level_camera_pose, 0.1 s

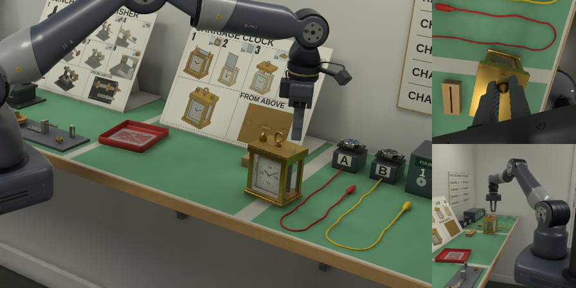R 203 532 1421, 0 100 0, -14 0 -99, 16. Camera 697, 2 37 93, 100 -6 0
R551633605500600500486500401016

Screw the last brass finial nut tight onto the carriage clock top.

R551635605500600500487500401000
